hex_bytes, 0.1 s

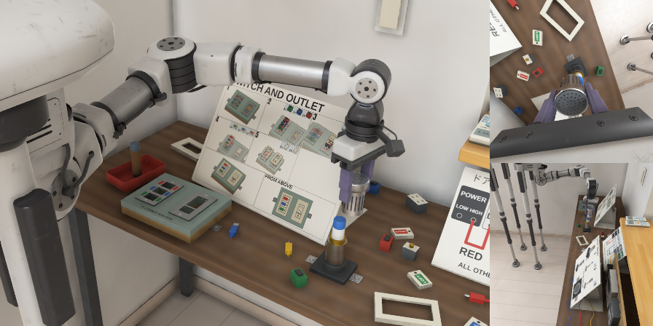R 224 562 897, 0 100 1, -74 1 -67, 49. Base. Camera 1459, 1 49 87, 100 -2 0

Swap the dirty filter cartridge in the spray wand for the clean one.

7DD83389B800804816A52800800800
